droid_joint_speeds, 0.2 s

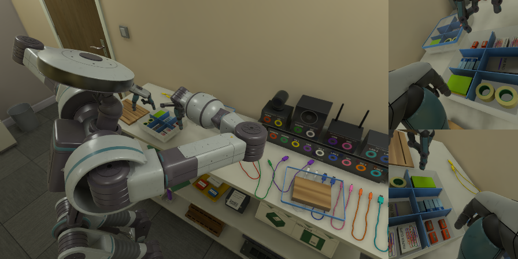R joints 111 4 -95 108 58 -61 45, 493 329 88, -2 -5 -100, 40 92 -5, 57, tips 21 5 153, 21 111 155, 9 55 93. L joints 85 123 -89 126 105 -26 -27, 348 588 73, -6 2 -100, -95 31 7, 72, tips 21 5 153, 21 -121 155, 9 -54 93. Torso joints 430. Base. Camera 119 -690 943, 31 69 -65, 89 -44 -5

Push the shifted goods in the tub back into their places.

[0.04, -0.10, 0.00, -0.22, 0.38, 0.27, -0.64, 0.52, 0.000, 0.000, 0.000, 0.000, 0.000, 0.000, 0.000, 0.000, 0.000, 0.00, -0.01, -0.01, 0.00, 0.00, 0.01, 0.00, 0.40, 0.000, 0.000, 0.000, 0.000, 0.000, 0.000, 0.000, 0.000, 0.000, 0.003, 0.000, 0.000, 0.00]
